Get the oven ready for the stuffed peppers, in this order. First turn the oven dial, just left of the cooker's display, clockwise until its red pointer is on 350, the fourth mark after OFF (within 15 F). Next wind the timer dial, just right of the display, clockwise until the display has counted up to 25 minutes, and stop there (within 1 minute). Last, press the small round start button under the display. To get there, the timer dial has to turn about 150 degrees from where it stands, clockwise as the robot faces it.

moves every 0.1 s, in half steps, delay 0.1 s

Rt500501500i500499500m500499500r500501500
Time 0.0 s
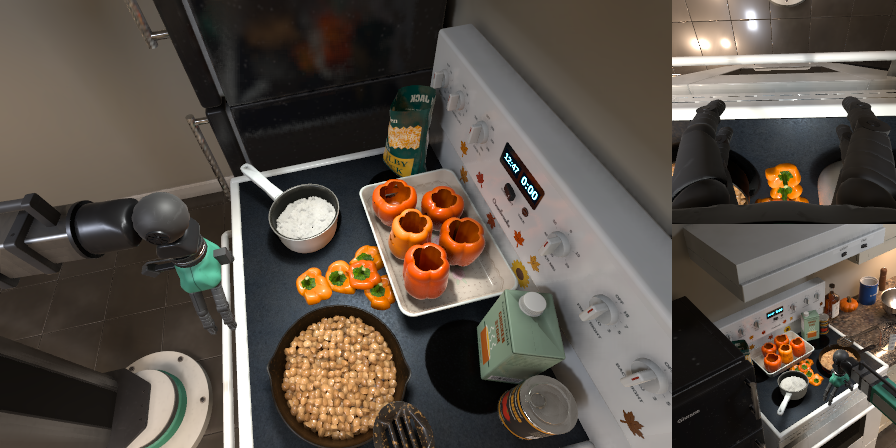C554 R430657325500600500480500598126t518426647i518574647m482574647r482426647e405596321

R500500500500500496500t500509500i500491500m500491500r500509500
R500500500503500492500t500512500i500488500m500488500r500512500
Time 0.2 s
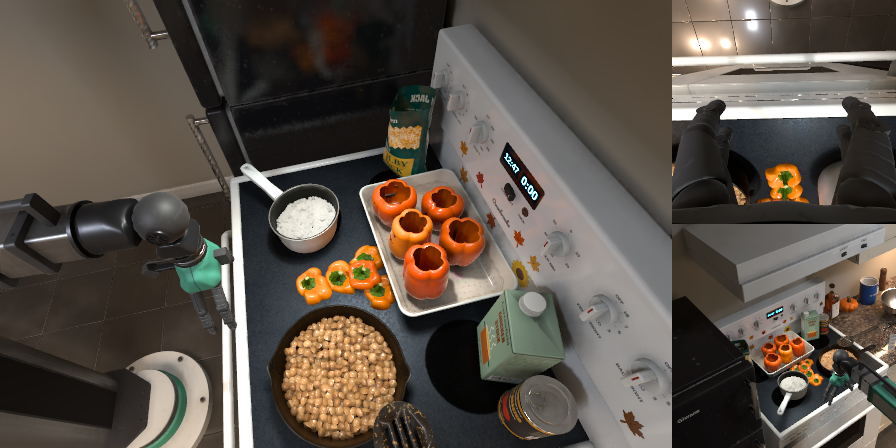C554 R430657325501600500480500598126t518429647i518571647m482571647r482429647e405596321

R498498500503500482500t500511500i500489500m500489500r500511500
R498494500506500470500t500508499i500490499m500490499r500510499
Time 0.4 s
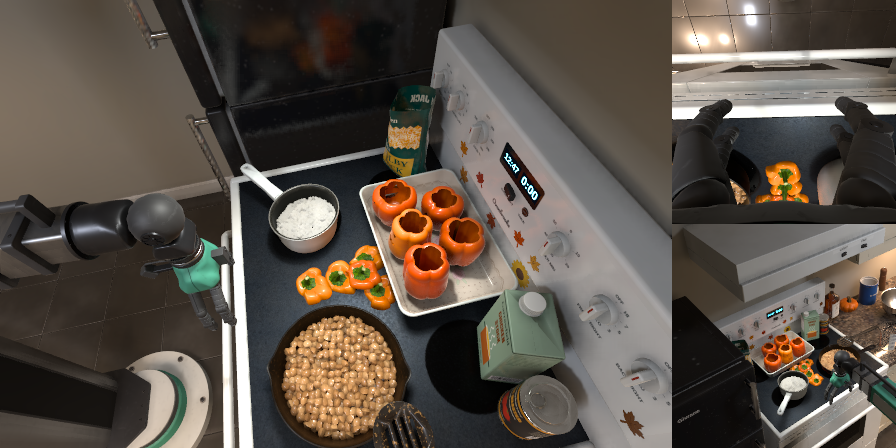C554 R430657325507600501480500598108t518438647i518562647m482562647r482438647e401596321

R510486503507500458500t500506500i500489500m500489500r500511500
R528474506510500449500t500505500i500489500m500489500r500511500
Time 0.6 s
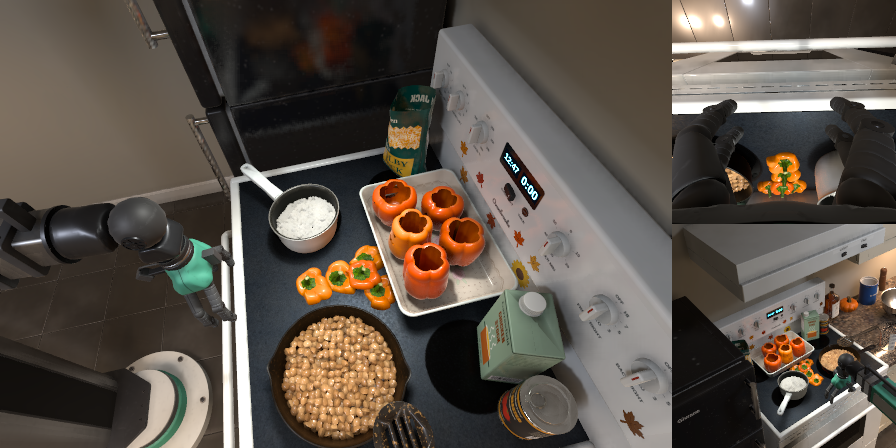C554 R432656325522598504480500598098t518442647i518556647m482556647r482444647e393596319

R555460513511500445500t500506500i500488500m500488500r500512500
R581448517511500443500t500507500i500496500m500496500r500504500
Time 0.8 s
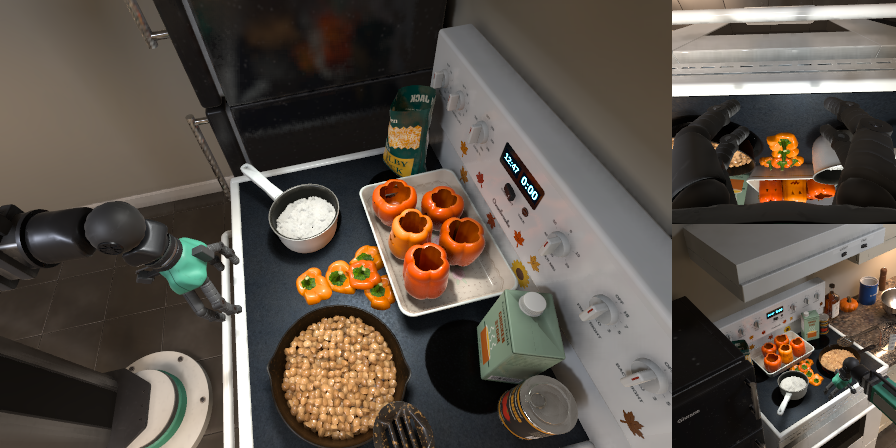C554 R437652326541591508480500598089t518445647i518550647m482550647r482450647e387596318

R595436522513500443500t500508500i500496500m500496500r500504500
R590424526513500441500t500508500i500497500m500497500r500503500
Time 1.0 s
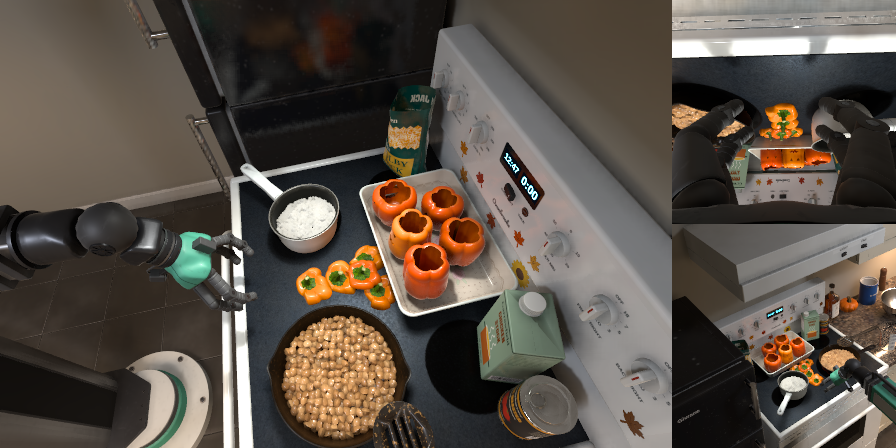C554 R448645329559580512480500598081t518450647i518547647m482547647r482453647e387596318

R578414529511500441500t500500501i500492500m500492500r500508500
R567406534511500443500t500510500i500477497m500477497r500523497
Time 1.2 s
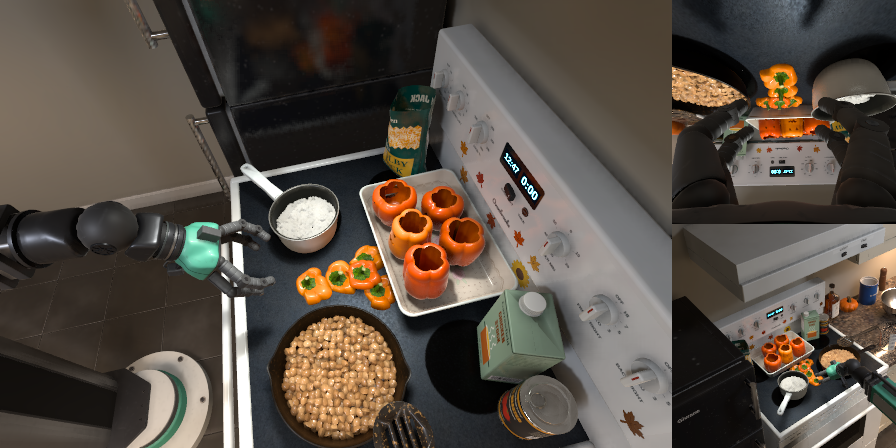C554 R457636332575564515480500598075t518453647i518544647m482544647r482456647e387596319

R559402539511500445500t500503500i500499500m500499500r500501500
R552402544510500447500i500501500m500501500r500499500
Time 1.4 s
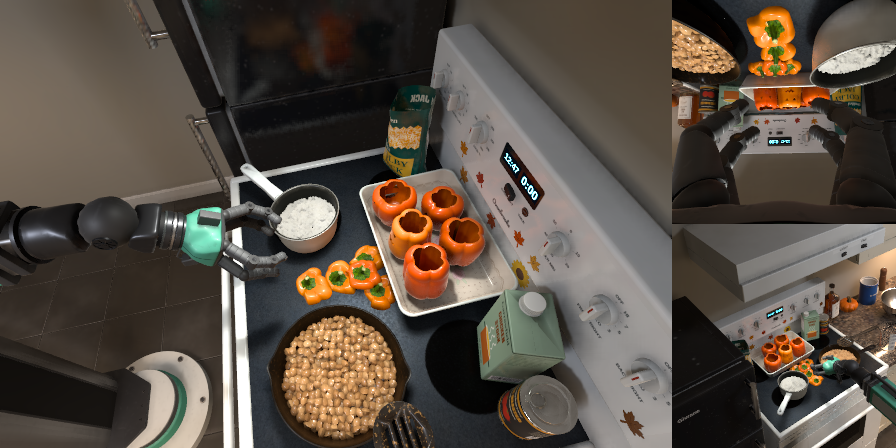C554 R464625336587547517480500598058t518458647i518533646m482533646r482467646e386596322

R564416551510500457500i500511501m500511501r500489501
R586438553507500468500
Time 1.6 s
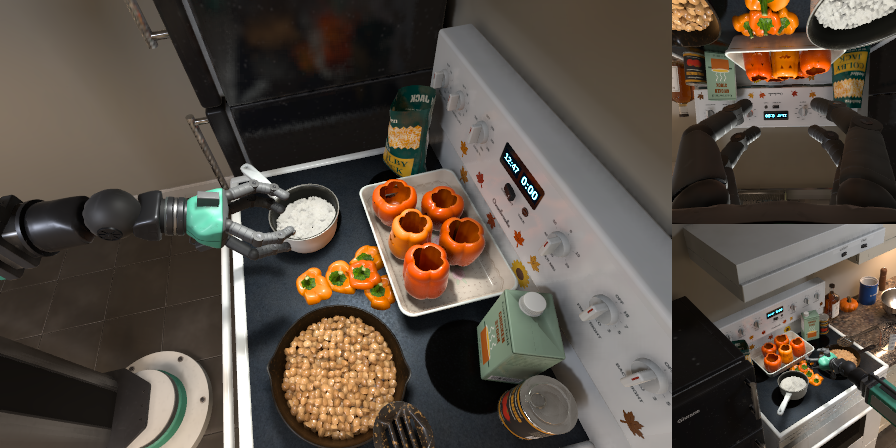C554 R471615342593531519480500598067t518456647i518540647m482540647r482460647e389596325

R604456557506500478500i500504500m500504500r500496500
R607466559503500484500
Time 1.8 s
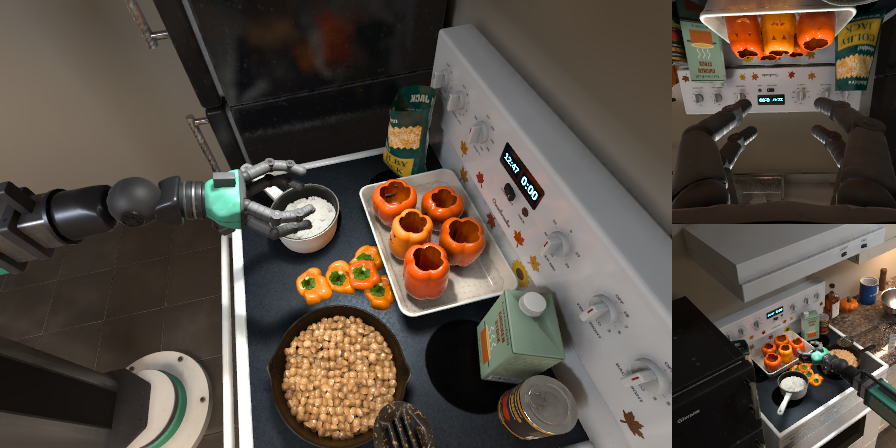C554 R482610348595523519480500598070t518456647i518543647m482543647r482457647e399596331

R605474561503500486500
R605480563503500490500
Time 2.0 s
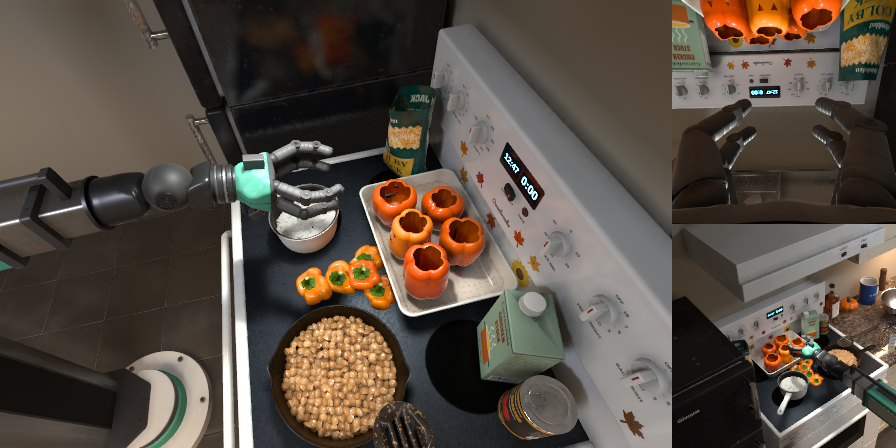C554 R494607355596518519481500598071t518456647i518543647m482543647r482457647e410596337

R599486560501500492500
R592490558
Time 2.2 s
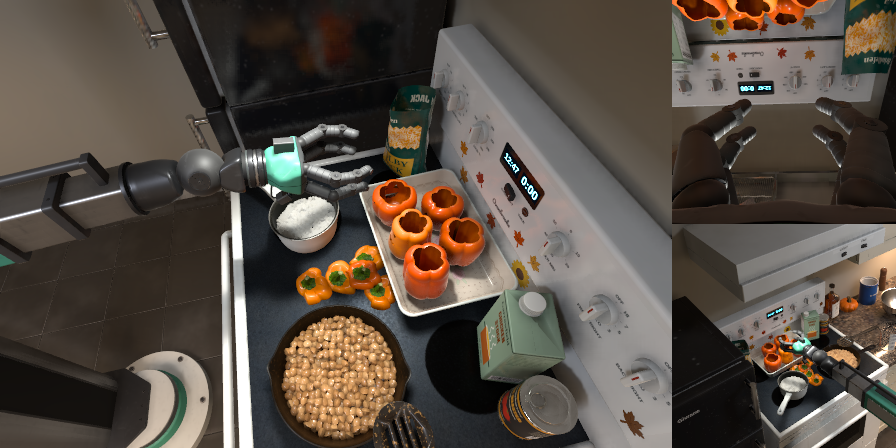C554 R505605361597515519481500598071t518456647i518543647m482543647r482457647e421596343

R578494551
R561496541
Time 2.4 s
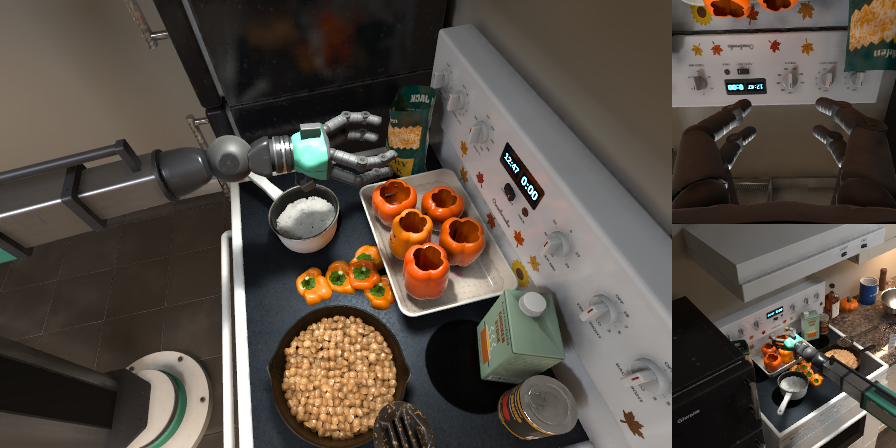C554 R514605367597514519481500598071t518456647i518543647m482543647r482457647e430596348

R542498530
R527500518
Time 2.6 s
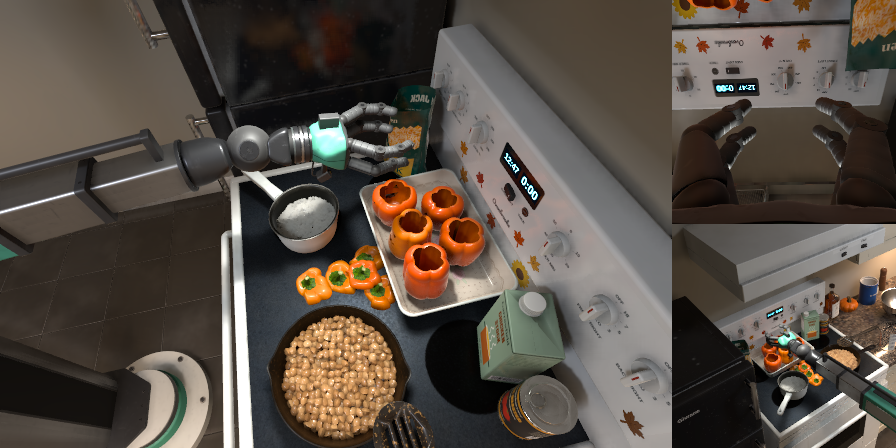C554 R519604371597515519481500598071t518456647i518543647m482543647r482457647e436595351

R513500509500498498500
R504500502
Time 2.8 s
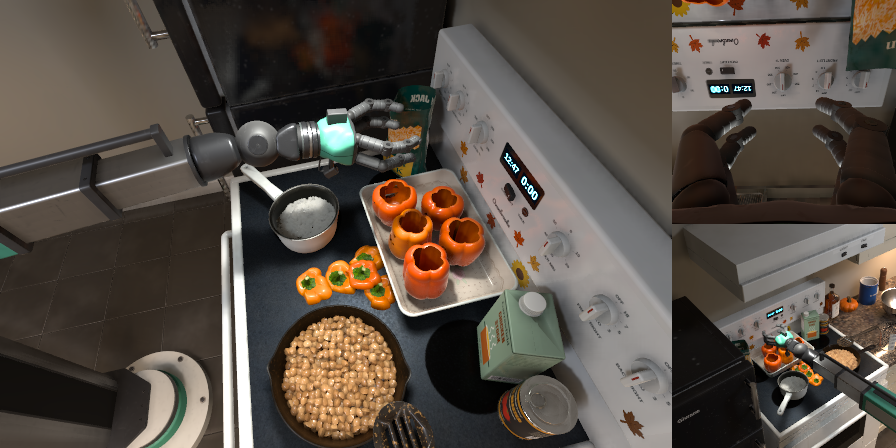C554 R521605372597514520480500598071t518456647i518543647m482543647r482457647e437596352

hold
hold
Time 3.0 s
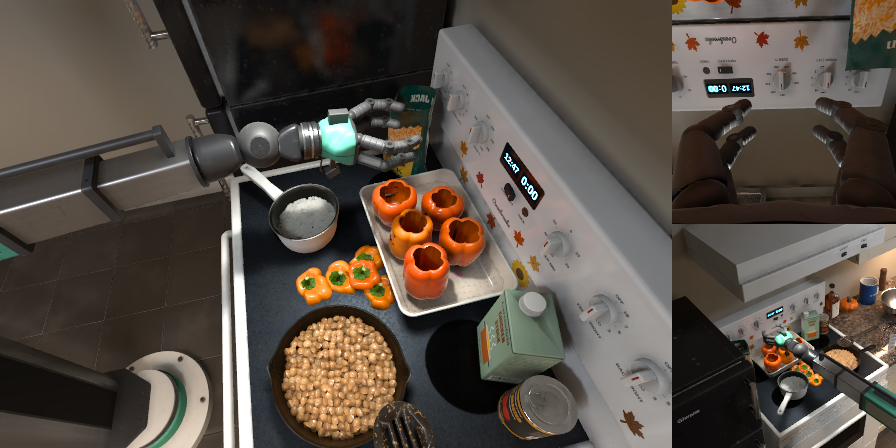C554 R521605372597514520480500598071t518456647i518543647m482543647r482457647e437596352

hold
R500502500
R500512500e500512502
R500528500e500528502
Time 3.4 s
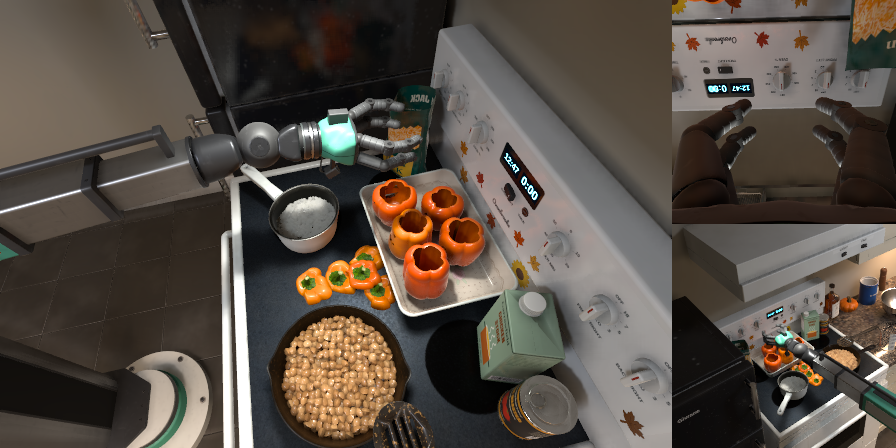C554 R521605372597514520480500598071t518456647i518543647m482543647r482457647e437597352

R500542500e500540502
R500552500e502544502
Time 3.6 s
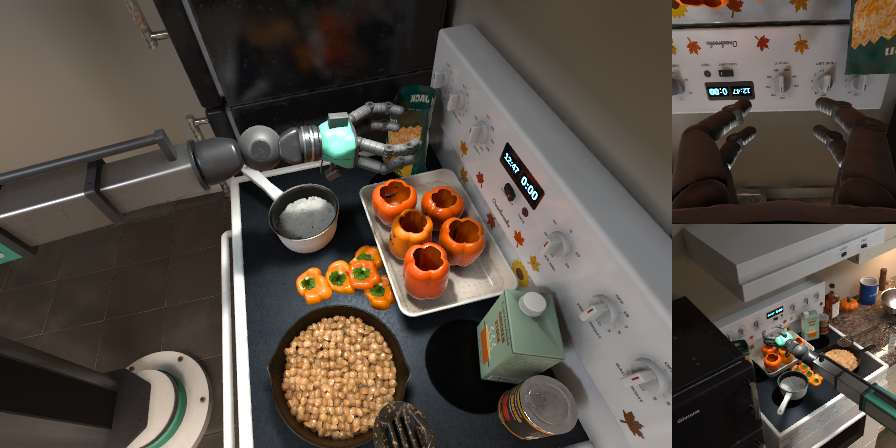C554 R521609372597514520480500598071t518456647i518543647m482543647r482457647e437601352

R500556500e502544502
R502552500e502544502
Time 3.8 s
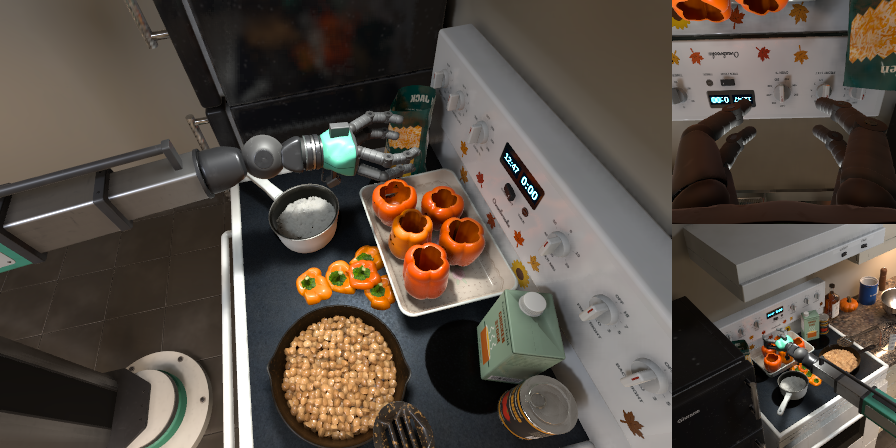C554 R521613372597515520480500598071t518456647i518543647m482543647r482457647e437604352

R500544500e500544500
R500528500e498534500
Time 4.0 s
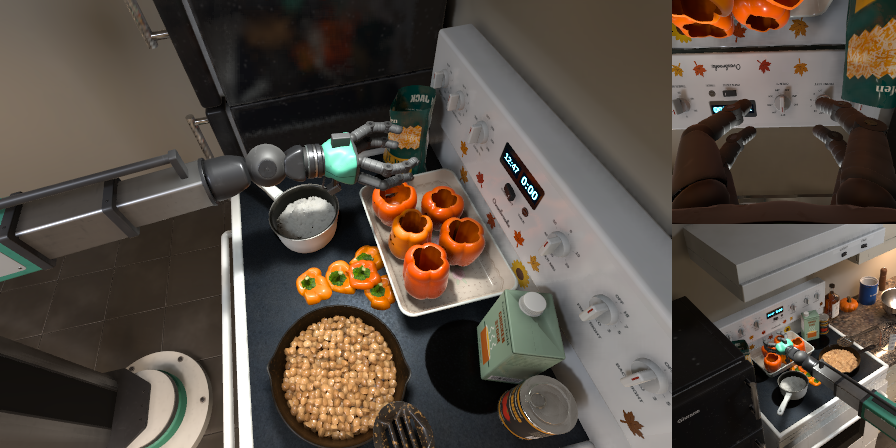C554 R521619372597515520480500598071t518456647i518543647m482543647r482457647e437611352

hold
hold
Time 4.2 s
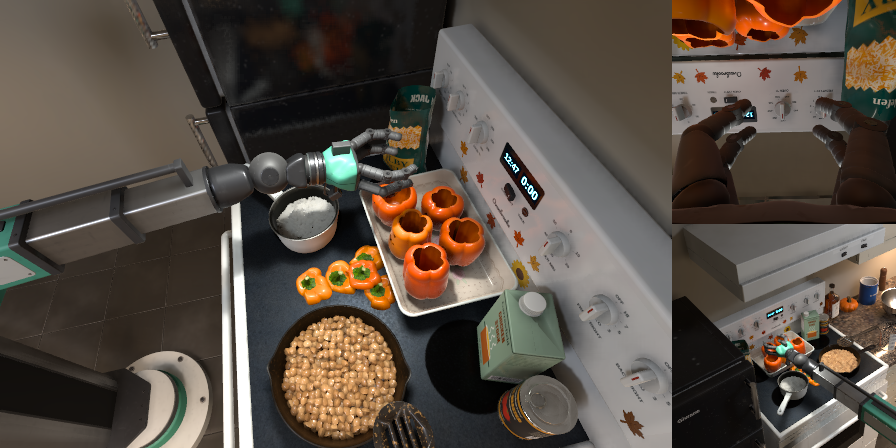C554 R521622372597514520480500598071t518456647i518543647m482543647r482457647e437614352

hold
hold
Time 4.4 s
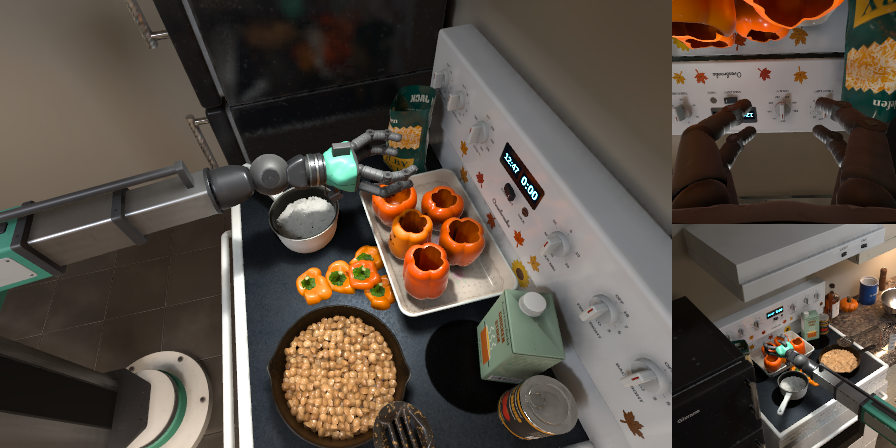C554 R521622372597514520480500598071t518456647i518543647m482543647r482457647e437613352

R506496500502500498500t500502500i500497500m500497500r500503500
R512492501502500496500t500510500i500489500m500489500r500511500
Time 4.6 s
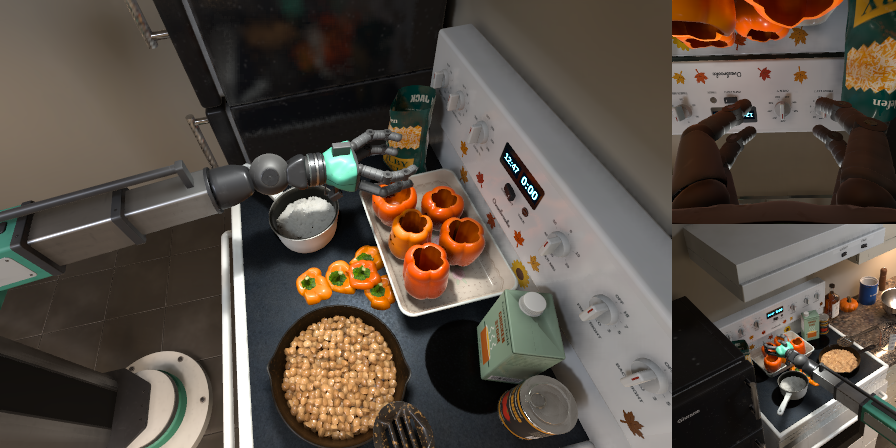C554 R521622372597514520480500598071t518456647i518543647m482543647r482457647e438613352

R524484502501502492500t500512500i500488500m500488500r500512500
R534476503501500488500t500512500i500488500m500488500r500512500
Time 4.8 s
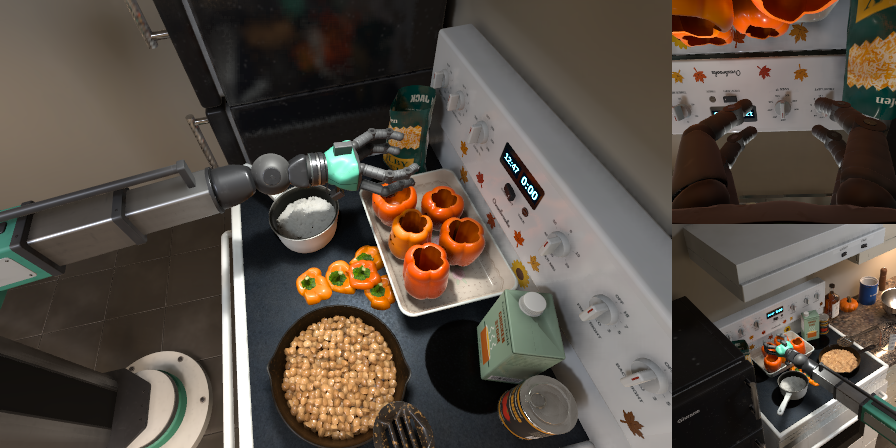C554 R523620372597512520480500598060t518462647i518538647m482538647r482462647e440613353

R546474506503500488500t500513500i500488500m500488500r500512500
R552476506503500488500t500509500
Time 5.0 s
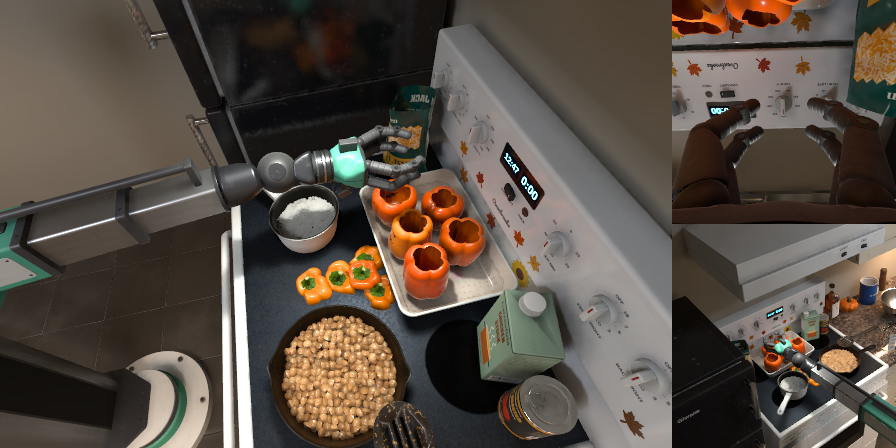C554 R527618373598507520480500598046t518469647i518531647m482531647r482469647e444613353

R557480509503500490500t500509497i500488497m500488497r500512497
R565486511502500494500t500504500i500497500m500497500r500503500
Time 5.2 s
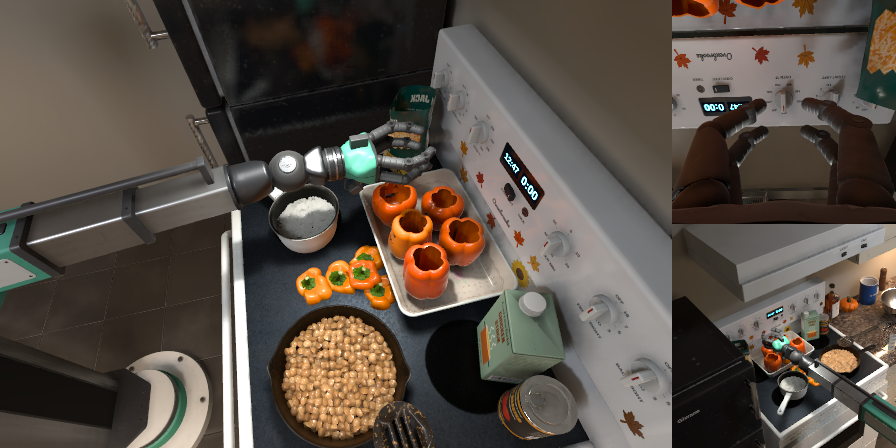C554 R533615374598503520480500598033t518476647i518525647m482525647r482475647e451613354

R567492512500500496500t500506498i500492498m500492498r500508498
R563496511t500513496i500482494m500482494r500518494
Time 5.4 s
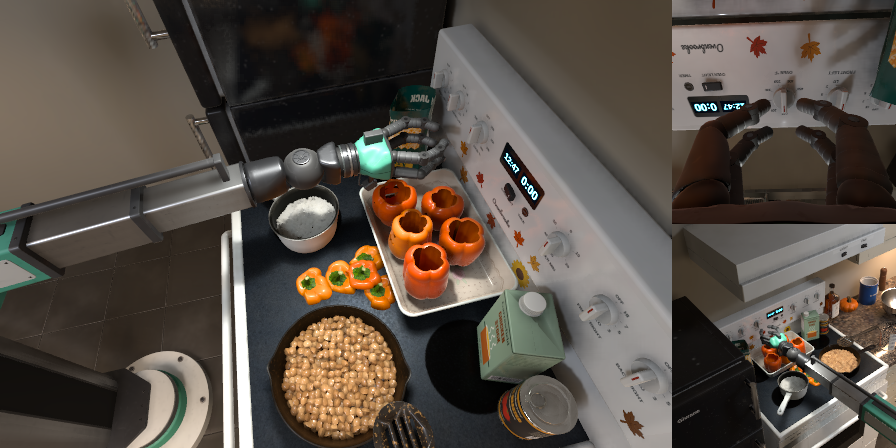C554 R541614375598501520480500598026t518479646i518521646m482521646r482479646e458613356

R551498510t500503499i500496499m500496499r500504499
R539500509t500496502i500505502m500505502r500495502
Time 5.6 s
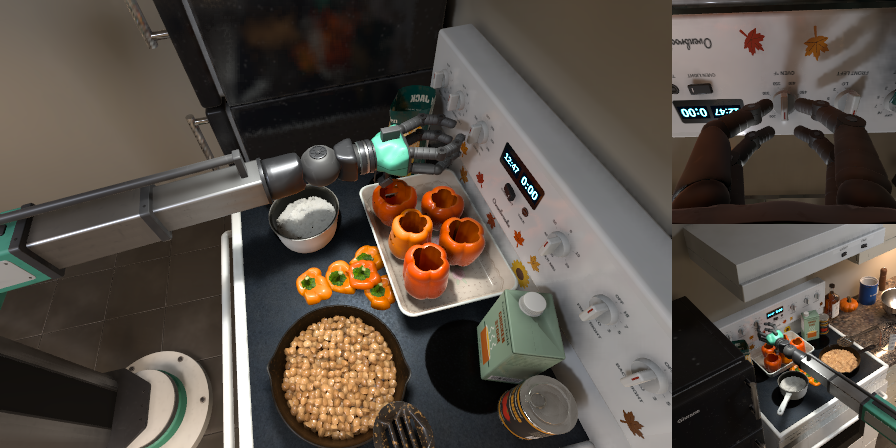C554 R546613376598500520480500598017t518483645i518516644m482516644r482484644e461613356

R526500506
R516500503t500495502
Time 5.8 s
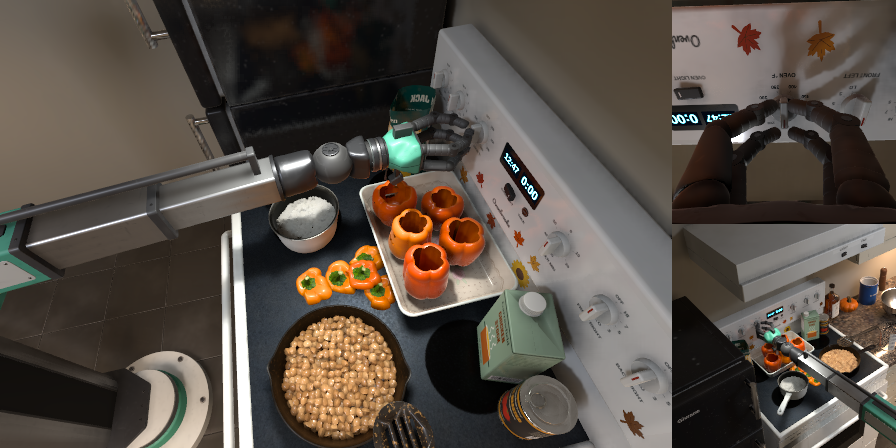C554 R551613377598500520480500598018t518482646i518517645m482517645r482483645e467613358

hold
hold
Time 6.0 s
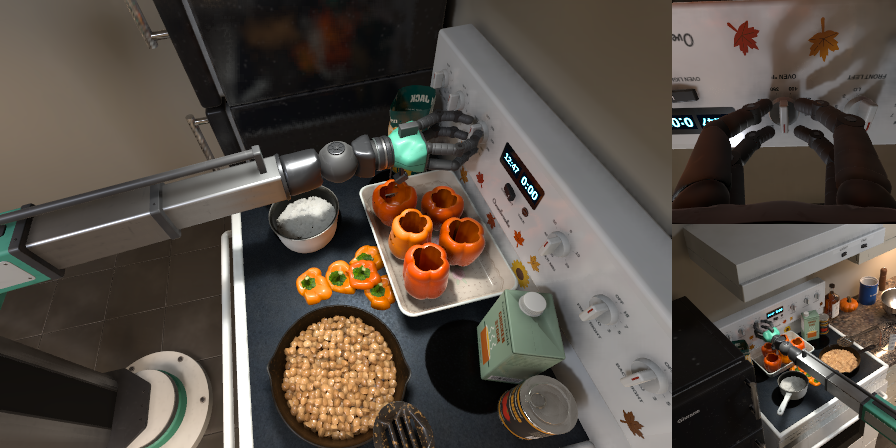C554 R552613377598500520480500598025t518480647i518520646m482520646r482480646e468613358

Rt500501500
R500498500t500505500i500496500m500496500r500504500
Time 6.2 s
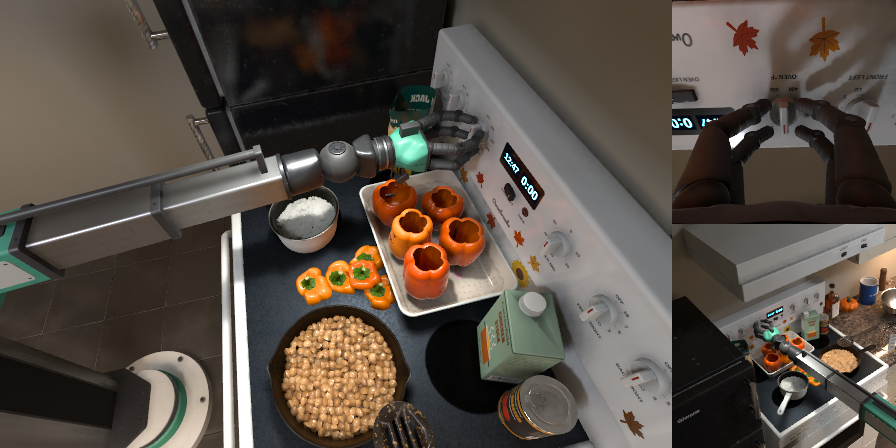C554 R552613377598500520480500598025t518479647i518521646m482521646r482479646e468613358

R500498498500500498500
Rt500505500i500496500m500496500r500504500
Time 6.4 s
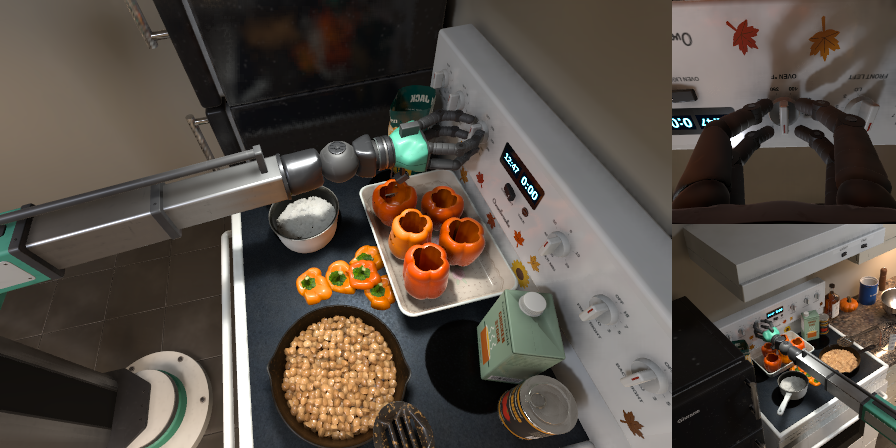C554 R552613377598500520480500598019t518483647i518518646m482518646r482482646e468613358

R500500500t500505500i500496500m500496500r500504500
Rt500505500i500496500m500496500r500504500
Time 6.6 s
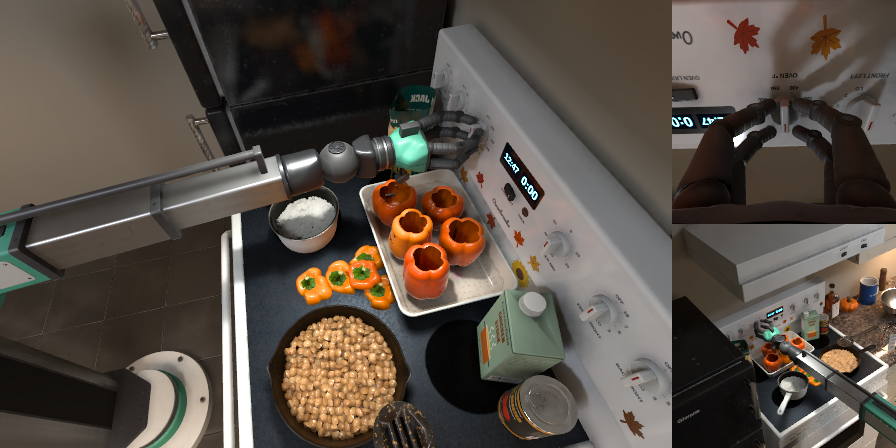C554 R552613377598500520480500598015t518486647i518517646m482517646r482483646e468613358

Rt500505500i500496500m500496500r500504500
Rt500505500i500496500m500496500r500504500
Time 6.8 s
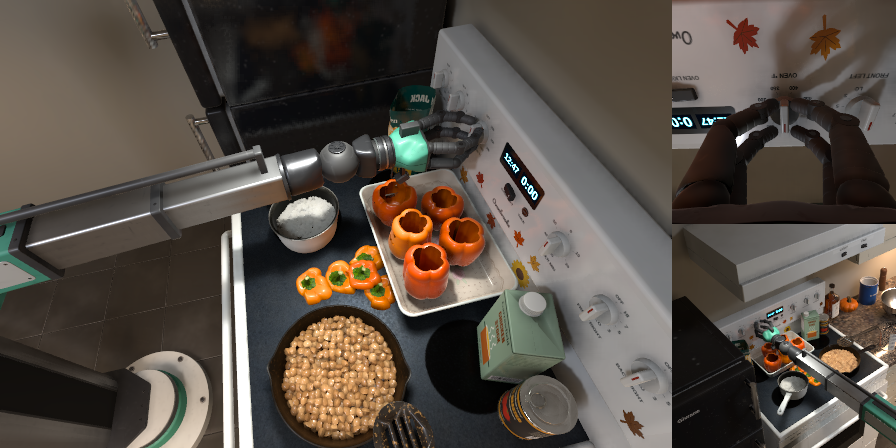C554 R552613377598500520480500598009t518489647i518514646m482514646r482486646e468613358

Rt500503500i500496500m500496500r500504500
Rt500500499i500498500m500498500r500504500
